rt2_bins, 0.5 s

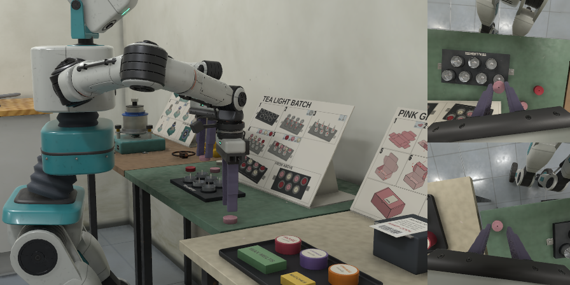R 413 -309 847, 0 1 -100, 0 100 1, 46. L 416 111 891, -9 -5 -100, -50 87 0, 33. Base. Camera 146 -1644 1242, 17 97 -18, 99 -17 -1

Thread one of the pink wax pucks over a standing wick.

0 128 125 117 128 128 128 164 128 127 128 128 128 128 196 128 128 128
